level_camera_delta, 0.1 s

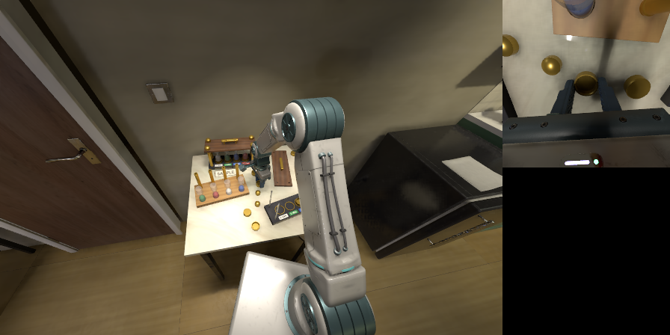R 43 675 509, 0 100 -1, -45 1 89, 35. Base. Head 13 48. Camera 694, 0 74 67, 100 0 0

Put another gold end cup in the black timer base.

R500490500500500500496 B500500500
